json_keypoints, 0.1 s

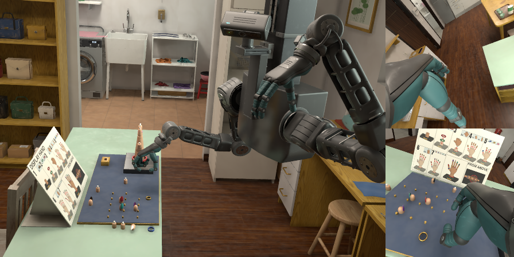R 373 -380 122, 14 27 -95, 89 -45 0, 21, tips 17 22 107, 17 72 108, 6 44 74, -10 40 66. L 338 408 672, 0 0 -100, -100 0 0, 96, tips 15 12 123, 21 -106 124, 4 -106 125, -13 -107 122. Base. Camera 980 1189 980, -44 -83 -35, -89 45 7
{"right": {"points": [356.0, -412.7, 236.0, 354.3, -370.8, 121.7, 391.1, -389.6, 121.7], "thumb": [16.8, 21.8, 106.8], "index": [16.7, 72.2, 108.0], "middle": [6.0, 43.9, 73.9], "ring": [-9.9, 40.2, 65.8]}, "left": {"points": [337.6, 407.9, 792.2, 279.6, 408.2, 672.2, 395.6, 408.1, 672.1], "thumb": [15.0, 12.0, 123.1], "index": [21.1, -105.7, 124.2], "middle": [4.0, -106.2, 125.3], "ring": [-12.6, -106.9, 121.6]}, "base": [0.0, 0.0, 0.000]}

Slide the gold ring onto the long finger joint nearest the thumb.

{"right": {"points": [353.7, -374.0, 194.2, 355.2, -334.5, 79.0, 389.7, -356.6, 79.2], "thumb": [17.2, 21.3, 106.8], "index": [16.9, 72.4, 107.7], "middle": [6.0, 43.6, 73.2], "ring": [-9.9, 40.2, 65.1]}, "left": {"points": [337.9, 407.9, 792.0, 279.9, 408.0, 672.0, 395.9, 407.9, 672.0]}, "base": [0.0, -0.1, 0.000]}
